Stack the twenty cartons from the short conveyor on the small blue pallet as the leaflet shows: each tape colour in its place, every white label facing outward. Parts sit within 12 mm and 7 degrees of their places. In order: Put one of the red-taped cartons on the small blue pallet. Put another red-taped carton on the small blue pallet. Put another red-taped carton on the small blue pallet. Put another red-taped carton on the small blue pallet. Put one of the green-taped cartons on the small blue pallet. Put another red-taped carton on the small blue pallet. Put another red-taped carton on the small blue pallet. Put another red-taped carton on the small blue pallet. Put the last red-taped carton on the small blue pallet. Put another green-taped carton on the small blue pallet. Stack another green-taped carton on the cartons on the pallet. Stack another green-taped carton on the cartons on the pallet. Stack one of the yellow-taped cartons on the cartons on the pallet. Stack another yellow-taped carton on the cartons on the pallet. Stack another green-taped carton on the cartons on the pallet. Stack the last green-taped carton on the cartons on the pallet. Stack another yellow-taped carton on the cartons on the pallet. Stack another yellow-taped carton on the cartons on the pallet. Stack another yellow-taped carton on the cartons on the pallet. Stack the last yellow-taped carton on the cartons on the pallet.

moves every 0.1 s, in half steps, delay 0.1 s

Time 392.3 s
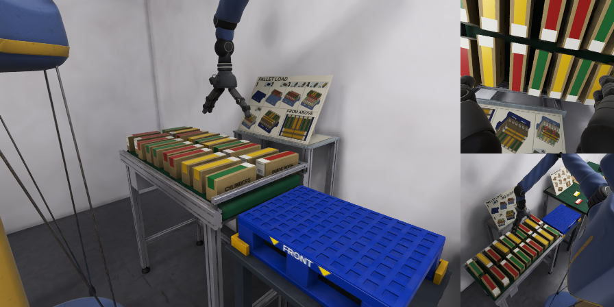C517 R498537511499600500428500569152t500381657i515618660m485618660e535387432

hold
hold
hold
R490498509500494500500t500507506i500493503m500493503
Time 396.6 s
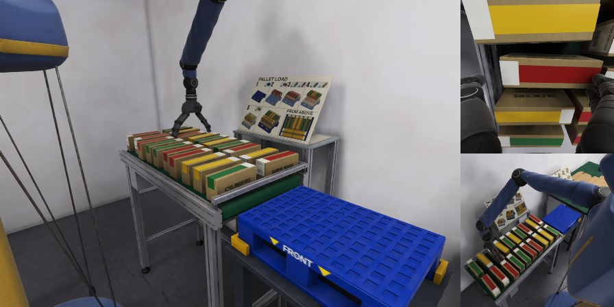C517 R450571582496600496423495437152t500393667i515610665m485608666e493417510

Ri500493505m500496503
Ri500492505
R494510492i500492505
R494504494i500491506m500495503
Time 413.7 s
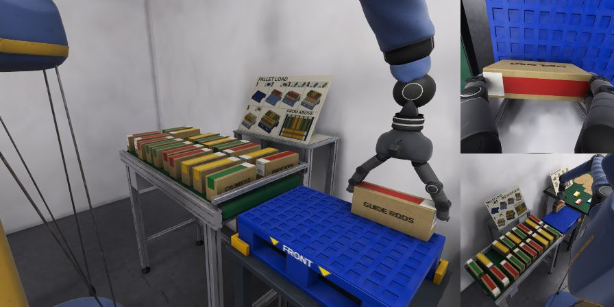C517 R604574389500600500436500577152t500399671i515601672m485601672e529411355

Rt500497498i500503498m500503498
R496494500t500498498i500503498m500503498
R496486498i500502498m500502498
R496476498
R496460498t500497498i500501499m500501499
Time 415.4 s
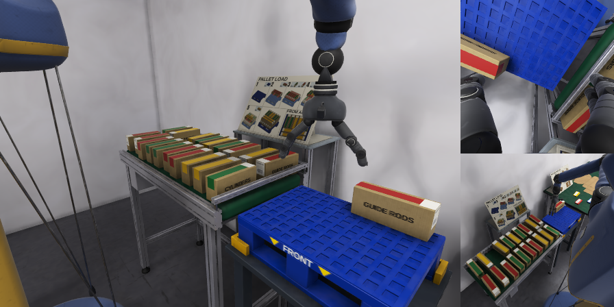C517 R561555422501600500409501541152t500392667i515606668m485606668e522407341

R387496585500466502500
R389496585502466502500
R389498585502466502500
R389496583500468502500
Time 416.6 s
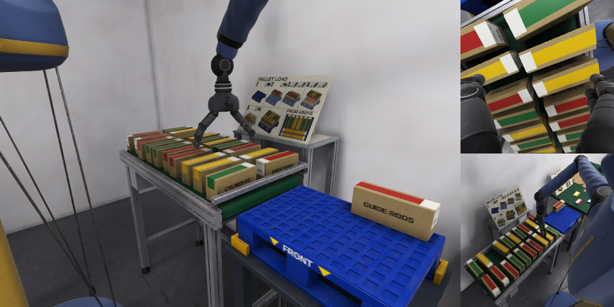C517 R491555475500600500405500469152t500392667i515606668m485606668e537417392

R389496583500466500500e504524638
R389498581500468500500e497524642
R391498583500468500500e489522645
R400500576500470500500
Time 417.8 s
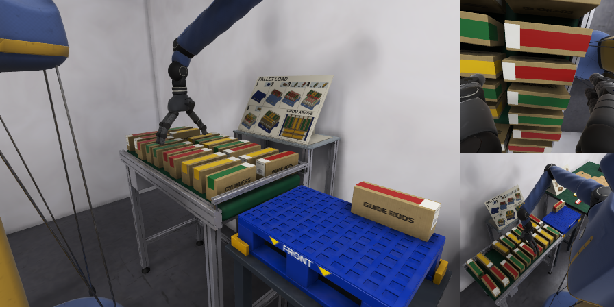C517 R452558504500600500425500433152t500392667i515606668m485606668e531428446

hold
R498498498
hold
hold
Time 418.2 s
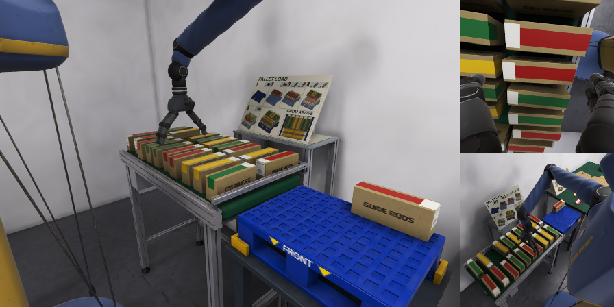C517 R452558504500600500425500433152t500392667i515606668m485606668e531428446

hold
hold
R498498498
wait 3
R494504494498500502500
R489514491
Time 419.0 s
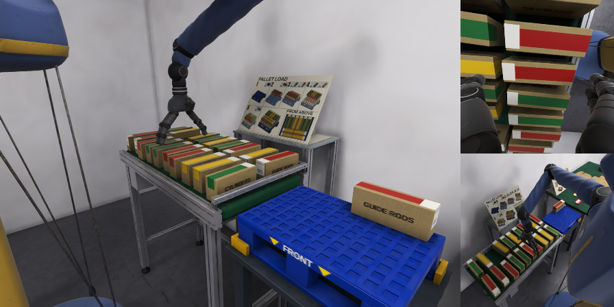C517 R452559504499600500425499433152t500392667i515606668m485606668e531428445

R485526487498500502500e498512500
R483536485498502504500
R487538489
R494536494498500502500
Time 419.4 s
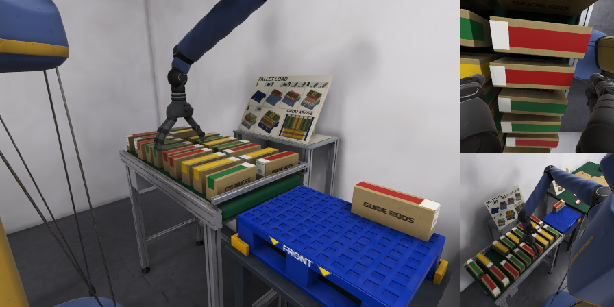C517 R450566501497600498425497434152t500392667i515606668m485606668e530432446

R496528498
R494520496
R489512491t500502501
R485506487t500504502
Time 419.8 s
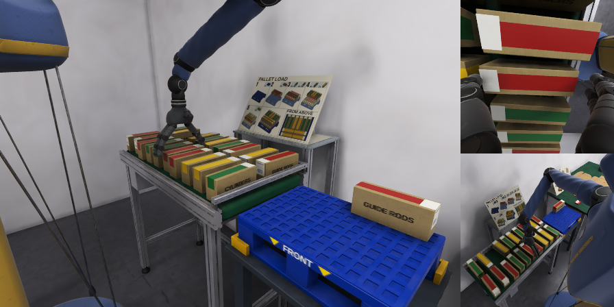C517 R449571501498600498425497434152t500388664i515606668m485606668e529435446

R483502483t500506503
R483498485t500508505
R487488489t500509506
R492478494t500509506
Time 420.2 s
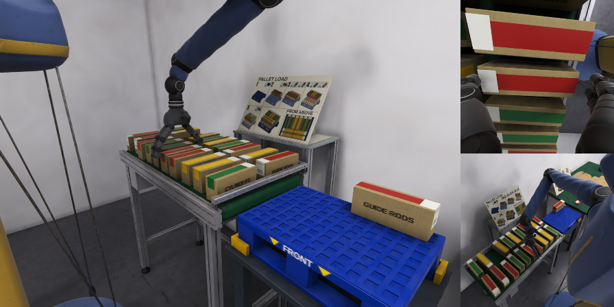C517 R447570499497600498425497434152t500390665i515606668m485606668e529436446

R498468500500500500500t500508505
R502462504
R506464508502500496500t500501501e506474500
R511470511502500496500t500497498
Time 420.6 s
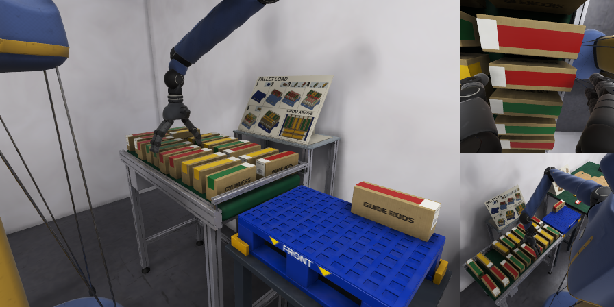C517 R448564499498600499425498434152t500397669i515606668m485606668e530432446

R509482511502500496500t500496497
R502492504t500496498
R498496500
hold
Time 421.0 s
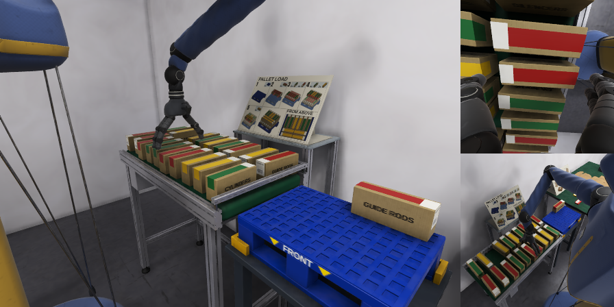C517 R449562501500600500425500434152t500392667i515606668m485606668e530430447

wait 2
R496504498
R496510498
R496522496
R496532496502502500500
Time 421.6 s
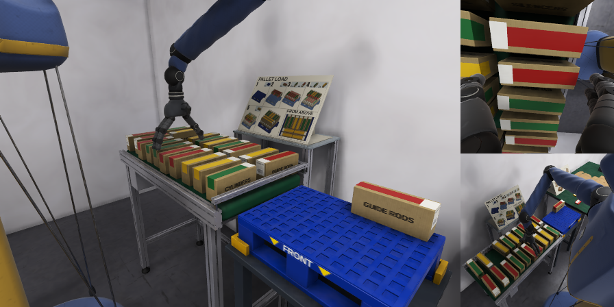C517 R449564501500600500425500434152t500392667i515606668m485606668e530432447

R496538496
R496536498
R498528498500500500500
R498516500
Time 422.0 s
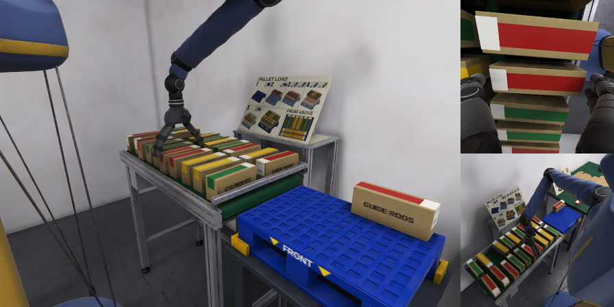C517 R449572500500600500425500434152t500392667i515606668m485606668e529437447

hold
R496500498
hold
hold
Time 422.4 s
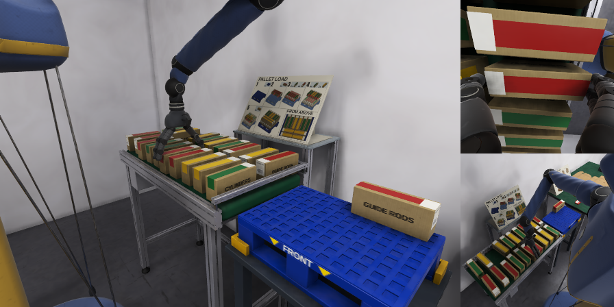C517 R449573500500600500425500434152t500392667i515606668m485606668e529437447

Rt500507505i500497503m500496503
R498500500t500515509i500489508m500489508
Rt500515509i500488508m500488508
Rt500512505i500487508m500492505
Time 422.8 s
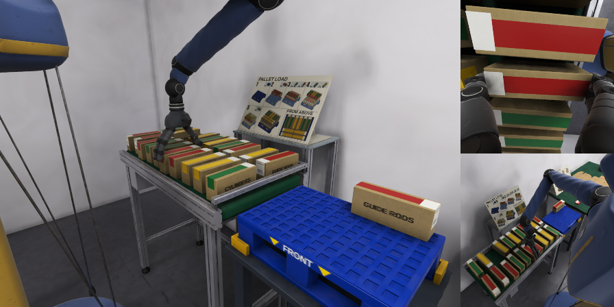C517 R449573501500600500425500434152t500400672i515602672m485602672e529437447

Rt500511505i500491504m500491504
Rt500524509i500482507m500481507
Rt500535511i500473509m500473509
hold
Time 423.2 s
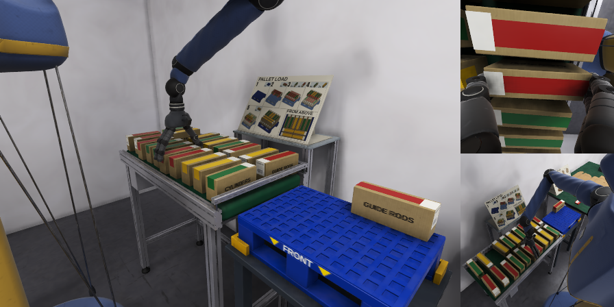C517 R449574501499600500425500434152t500402673i515600672m485600672e529437447

R498498498
R498492498m500474509
R498482498
R496460500e508474496
R496434500
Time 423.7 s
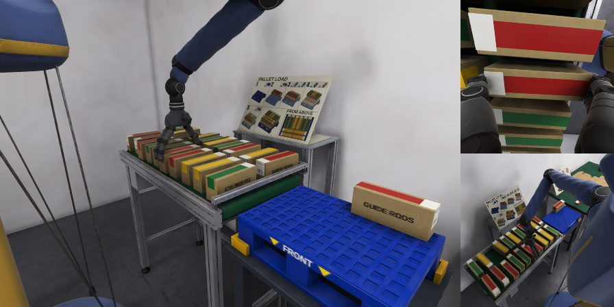C517 R449571500500600500425500434152t500403673i515600672m485600672e529436446

R498402498
R502388494
R513388487500506500500e518436465
R526404472498510500500e521438447
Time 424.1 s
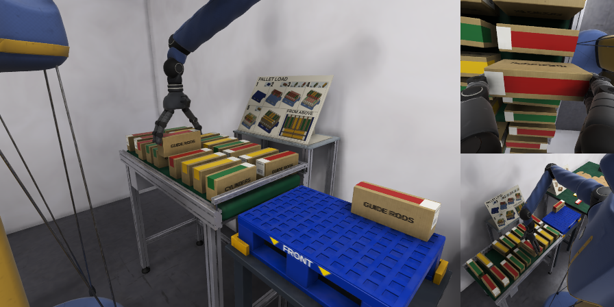C517 R450550499500600501424500436152t500403673i515600672m485600672e533424442

R547426455498516500500e523450412
R567448440498522500500e523466378
R582474425498528500500e519478353
R591490416500530500500e510478339
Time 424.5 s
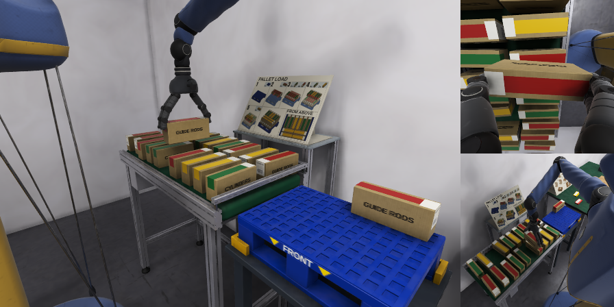C517 R464540488499600500415500448152t500403673i515600672m485600672e538416419

R595498412500532500500
R593496414500532498500
R597496412498532498500
R597498412500532498500
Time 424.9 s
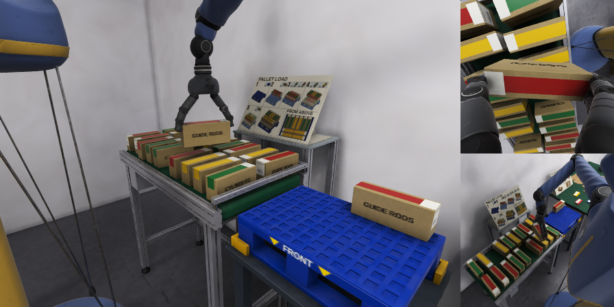C517 R485540470500600500405500469152t500403673i515600672m485600672e537413385

R599498410500534498500
R601498406500534498500
R601496408500534500500
R601496408500534500500
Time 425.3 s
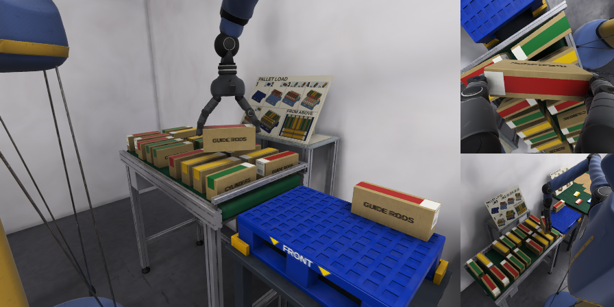C517 R507541450500600500400500493152t500403673i515600672m485600672e529409356

R601496410500534498500e451484393
R601496410500532498500e452490405
R601496410500532498500e453492419
R601496408500534498500e458492434
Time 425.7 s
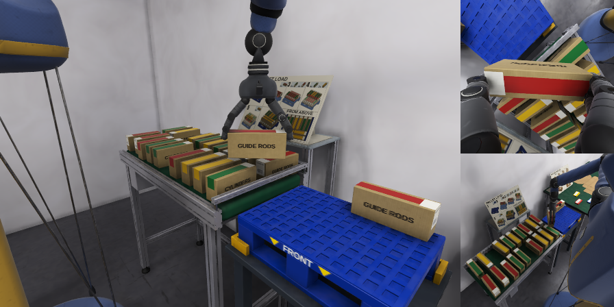C517 R529542432499600500402499517152t500403673i515600672m485600672e520406336

R599498408500534498500t500532510m500473510e463492444
R601498408500534498500e469496454
R599496410500532498500e474498464
R601494410500534498500e480496469
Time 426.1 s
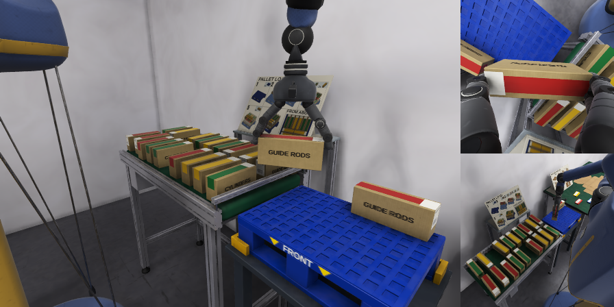C517 R551543412499600500409499541152t500403673i515600672m485600672e512405325

R599494410500534498500e485498481
R599496410498532498500e493502490
R597496412498532496500e500500498
R595498412498532496500e506504504
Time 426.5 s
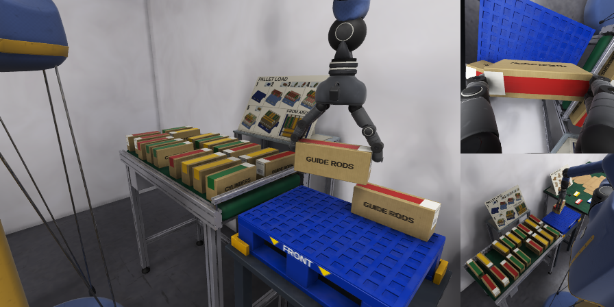C517 R572543394499600500421499562152t500403673i515600672m485600672e510405321

R585500421500528498500e511504511
R572508436500524498500e515506521
R551512455498518496500e520504525
R530514470498512496500
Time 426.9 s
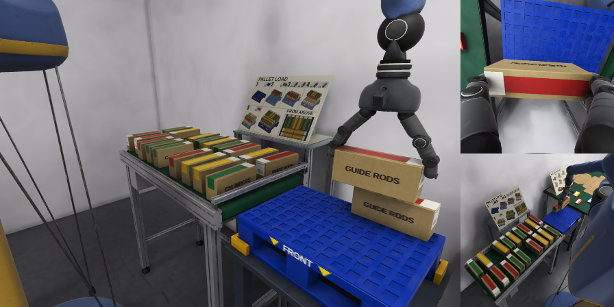C517 R589546380499600500434499575152t500403673i515600672m485600672e511405323

R513510485
R502508494
R496502500
hold
